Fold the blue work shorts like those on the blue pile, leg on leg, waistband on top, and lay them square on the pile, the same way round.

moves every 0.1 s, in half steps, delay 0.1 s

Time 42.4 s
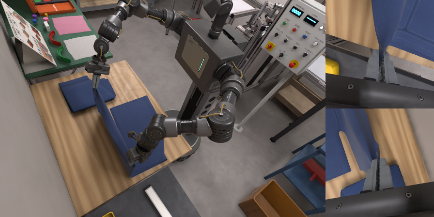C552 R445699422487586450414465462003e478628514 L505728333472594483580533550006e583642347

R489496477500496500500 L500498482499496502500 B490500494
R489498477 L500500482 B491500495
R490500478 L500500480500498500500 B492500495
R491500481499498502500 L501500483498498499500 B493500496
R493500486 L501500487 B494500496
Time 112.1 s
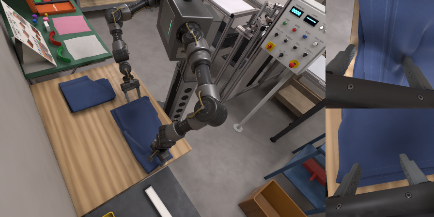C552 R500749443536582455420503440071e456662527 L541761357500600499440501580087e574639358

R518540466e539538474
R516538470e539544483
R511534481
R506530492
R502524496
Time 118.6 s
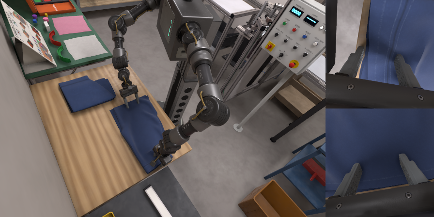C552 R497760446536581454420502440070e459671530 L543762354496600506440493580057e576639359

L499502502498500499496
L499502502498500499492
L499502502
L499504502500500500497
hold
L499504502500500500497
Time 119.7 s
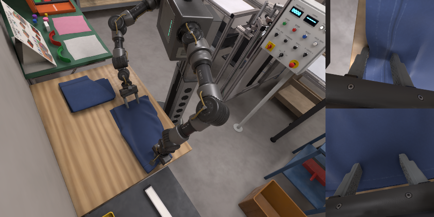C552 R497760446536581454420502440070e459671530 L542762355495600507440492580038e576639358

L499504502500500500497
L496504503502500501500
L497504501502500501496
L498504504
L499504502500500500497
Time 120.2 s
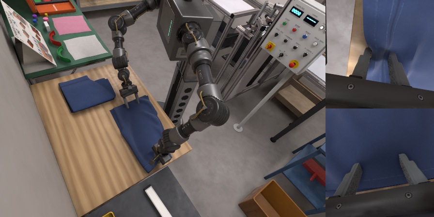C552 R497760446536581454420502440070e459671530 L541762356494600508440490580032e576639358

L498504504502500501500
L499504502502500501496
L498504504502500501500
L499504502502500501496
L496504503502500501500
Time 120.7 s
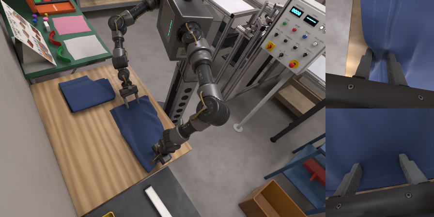C552 R497760446536581454420502440070e459671530 L541762357493599509440488579024e576639359

L496504503502500501496
L496504503504500502500
L496504503
L498504504502500501500
hold
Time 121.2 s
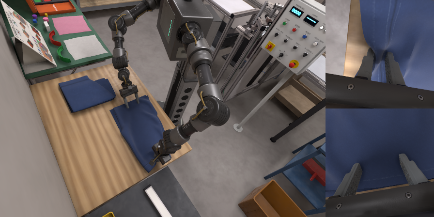C552 R497760446536581454420502440070e459671530 L540762357492599511440486579021e577639359

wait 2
L496504503500500500495
hold
L496502505500500500492
L496502505
L494506504500500500494
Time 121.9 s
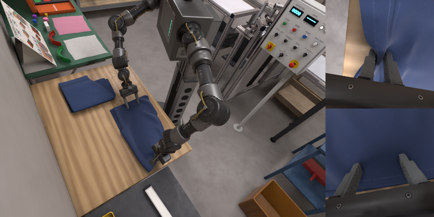C552 R497760446536581454420502440070e459671530 L540761358491599511440486579014e577638359

L496504505
L497506501500500500496
hold
hold
hold
R495490511 L497506501500500500497
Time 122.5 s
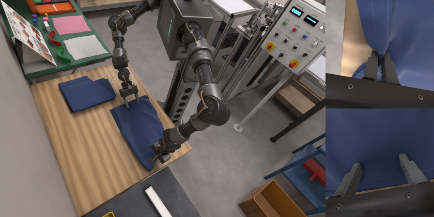C552 R497760446536581454420502440070e459671530 L540761358491599511440486579008e577638359

R492474518
R489462524 L497506501500500500497
R489460528 L497504501
R489460532502500501500 L497498501
R488460534504500502500 L497492501498500499500
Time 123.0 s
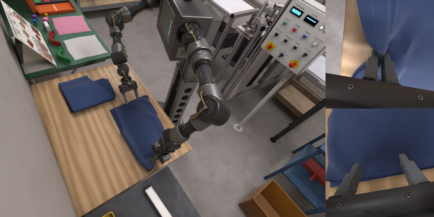C552 R495753452535582455420502441070e452665536 L540761358491599511440486579008e577638359

R487460538505500503500 L498484499
R484460543506500505500 L500478500
R484458548506500505500 L500476500498500499500
R485458550506500505500 L501474503
R482458553508500506500 L500472500498500499500
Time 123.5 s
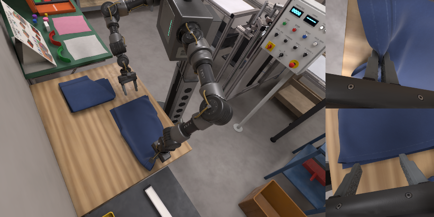C552 R491742463532585458419502441070e445655544 L539757358492599510440487579007e580636359

R483458556508500506500 L500472500499500497500
R481458560509500504500 L500470500497500496500
R480460561509500504500 L498468499
R479460563508498506500 L500468500496500498500
R481462564508498506500 L502468501
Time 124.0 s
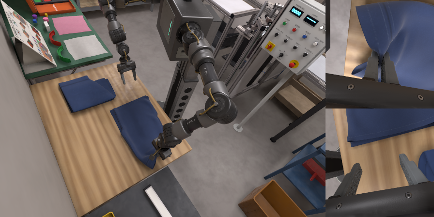C552 R486731479527590465419501441070e439644553 L539748358494599508440490579007e584632360

R480464566508500506500 L499468502496500498500
R480466566508500506500 L499468502497500496500
R479468568508500506500 L498468504e514496507
R479470568509500504500 L498468504497500496500e516498508
R480474566509500504500 L499470502
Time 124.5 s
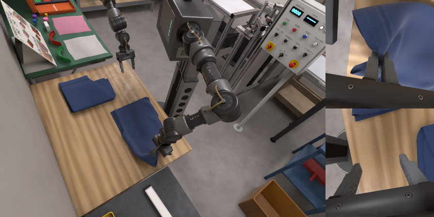C552 R481722496522593471419501441070e436633564 L539740359496600506440493579007e589631361

R480476566506500505500e496458542 L499470502496502498500
R481480564506500505500 L499472502
R483482560506500505500 L498474504496500498500
R484486559507498503500 L498476504
R484488557507500503500 L496478503
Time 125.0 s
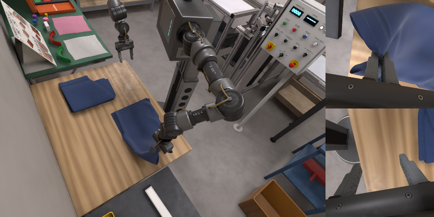C552 R476717512518596477419501441070e435624575 L539733359497600503440496580007e591629361

R484490552505500504500 L496480503499500497500
R486492544505500504500 L499482502
R491494529 L499488502
R497498512
hold
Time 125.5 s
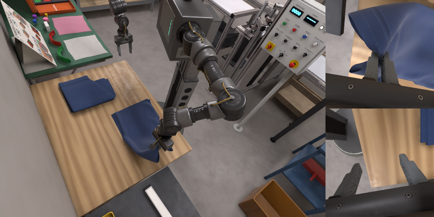C552 R474715521516597479419501441070e435621583 L538730360498600503440496580007e592629362

hold
L500500500498500499500
L500498500
hold
hold
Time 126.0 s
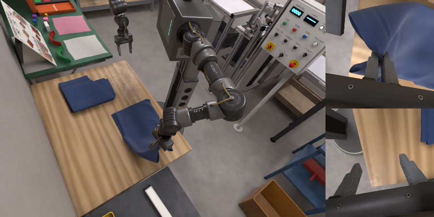C552 R474715521516597480419501441070e435621583 L538730360498600502440497580007e591629361

L495490506
L490482513498500499500
L485476517496500498500
L485474522
L483472523497500496500
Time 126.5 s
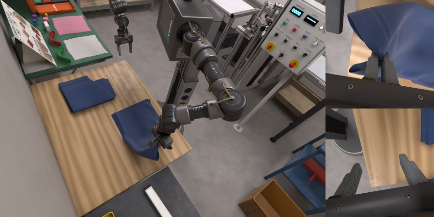C552 R474715521516597480419501441070e435621583 L536726363499600501440499580007e590629361

L483474523495500496500
L480474524
L481474526497500496500
L478472527495500496500
L477472529
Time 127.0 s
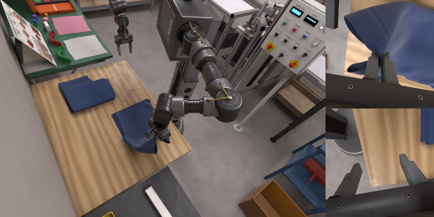C552 R474715521516597480419501441070e435621583 L532720369501600498440502580007e585630360

L474474532495502496500
L476478533
L478488527
L484494519498500499497e474500494
L492494512
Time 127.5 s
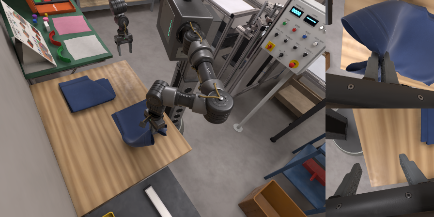C552 R474715521516597480419501441070e435621583 L526715376504600495440506580007e576631358

L497490507496500498500
L497492507
L492492507497500496500
L493494510
L485490517497500496500
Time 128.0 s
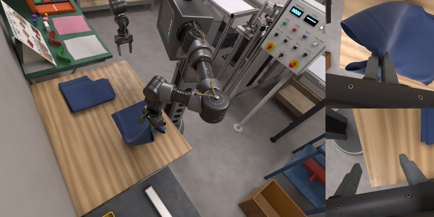C552 R474715521516597480419501441070e435621583 L524713378505600493440509580007e571628357

L479484530495500496500e441460499
L471480537493500497500e410428504
L468478540492500494500
L467482542494500495500
L468486545494500493500
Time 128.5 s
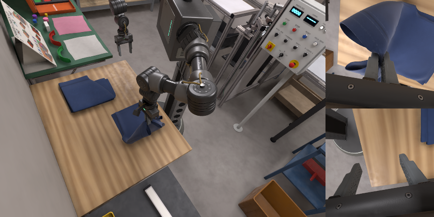C552 R474715521516597480419501441070e435621583 L517709387509599488441515579007e550615359

L469488543494500495500
L470490541494500495500
L471494539494500495500
L471498539494500495500
L473504538494500495500
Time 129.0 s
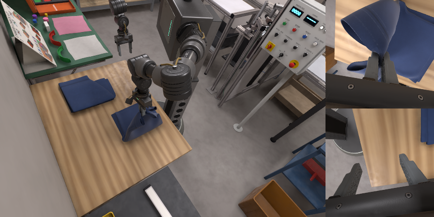C552 R474715521516597480419501441070e435621583 L509707397513597482441522578007e527609366

L475510535494500495500
L474514532494500495500e423498541
L475518530494500495500e423502546
L477522529494500495500
L480524528494500495500
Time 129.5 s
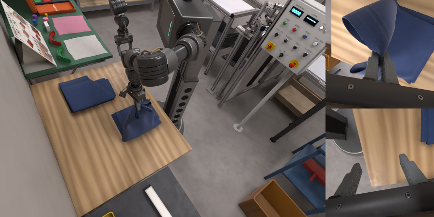C552 R474715521516597480419501441070e435621583 L503711405518596477442530576007e508610377

L481526526494500495500
L482528525495500497500
L483528523495500497500
L484528521495500496500
L484528519495500496500
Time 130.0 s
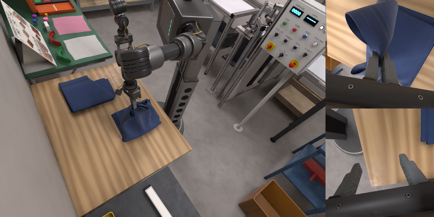C552 R474715521516597480419501441070e435621583 L498719412521594472444535575007e495616386

L487526518495500497500
L491520514
hold
L499502502
hold
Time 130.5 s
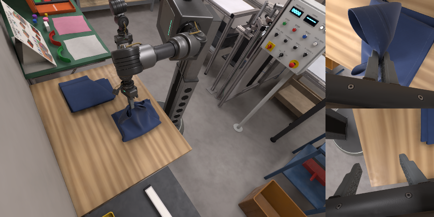C552 R474715521516597480419501441070e435621583 L496723414523593470444538574007e490620391

hold
hold
hold
hold
hold
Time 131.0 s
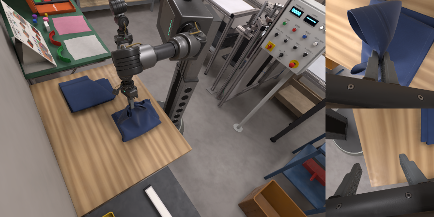C552 R474715521516597480419501441070e435621583 L496723414522593470444537574007e490620391

hold
L495506506497500496500
L489516515
L484522521495500496500
L483526523495500497500
L482528525495502497500
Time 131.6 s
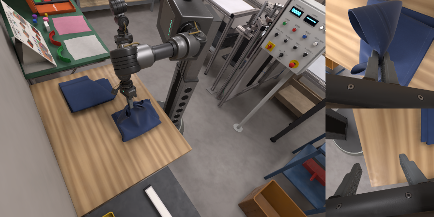C552 R474715521516597480419501441070e435621583 L494726417525591468445540573007e485624397

L481530526495502497500
L480532528495500496500
L479536530494500495500
L477538529494500495500e469534556
L477538529494500495500e475534554
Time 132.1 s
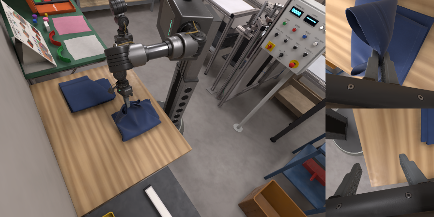C552 R474715521516597480419501441070e435621583 L488736425528589463447546571007e478633409

L477538529493500497500e476536557
L477538529493500497500
L481542526494500495500
L479536526494500495500
L482538525494500495500
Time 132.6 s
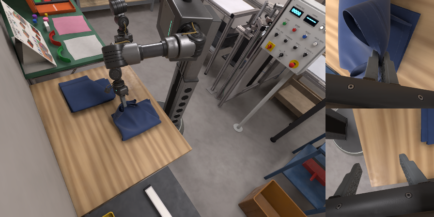C552 R474715521516597480419501441070e435621583 L483746432532585458449553568007e473642423

L482536525493500497500
L483532523493502497500
L485532522493502497500
L485528517495500497500
L489524515496500498500
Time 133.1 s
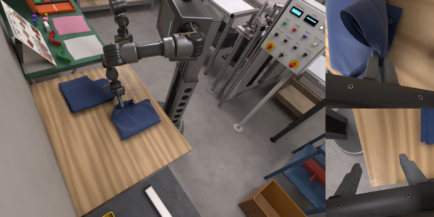C552 R474715521516597480419501441070e435621583 L479754437535582454451558565007e472652436

L494514508
L498506504
L500500500500500500500
hold
hold
hold
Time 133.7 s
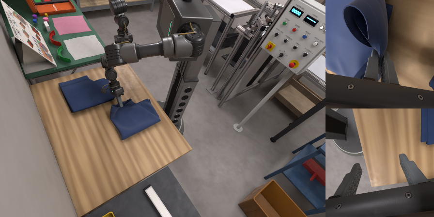C552 R474715521516597480419501441070e435621583 L478756439535581453451559564007e472654438

hold
L500500500500500500515
hold
L497502501
hold
L499502502
L498502504502500501500
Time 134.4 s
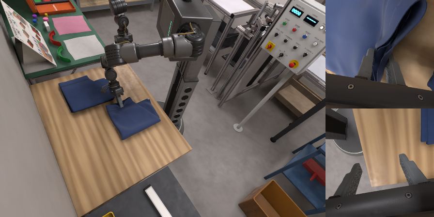C552 R474715521516597480419501441070e435621583 L478757439535581453451559564022e472654439

L497502505504500502500
L495502506503500504500
L495502506505500504500
L493502510505500504500
L491502509506500505500
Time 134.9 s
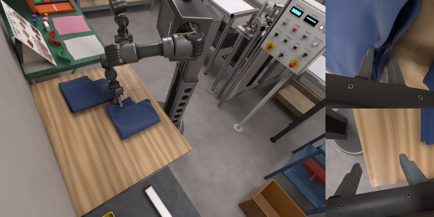C552 R474715521516597480419501441070e435621583 L476758441533584456450555567022e472653438

L490502513506500505500
L490500513506500505500
L488500516508500506500
L487500518508500506500
L484500519508500506500
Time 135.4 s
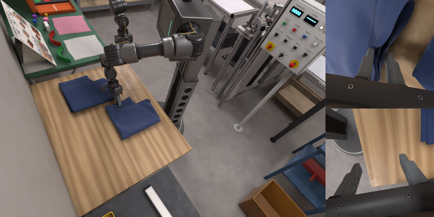C552 R474715521516597480419501441070e435621583 L473758444529587461447549570022e472652436

L483498523508500506500
L482492525508500506500
L482488525508500506503
L485484517506500505500
L490482513506500505504
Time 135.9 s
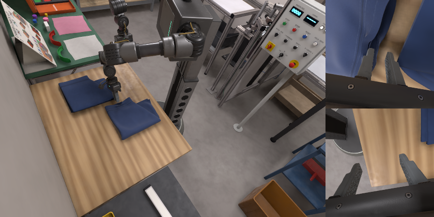C552 R474715521516597480419501441070e435621583 L469756450524591467445541573025e471649435

L493480510506500505500e499476488
L495478506507500503500e498474486
L495476506507500503500
L497476505505500504503
L498472504505500504500
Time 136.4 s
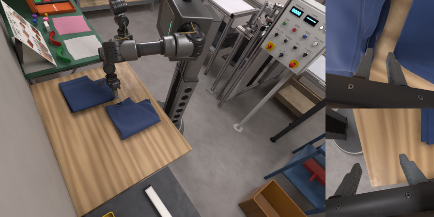C552 R474715521516597480419501441070e435621583 L468750452521594472444535575029e471643431

L498472504505500503500
L499474502504500502500
L499478502504500502500
L499486502
hold
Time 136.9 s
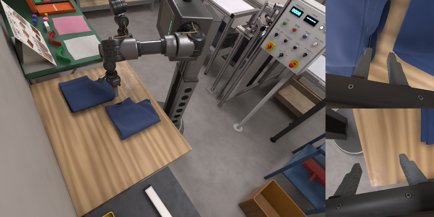C552 R474715521516597480419501441070e435621583 L467744453519595475443531576029e471638427

hold
L511492490503500504503
L521486479506500505506
L529480472508500506500
L532480469508500506506
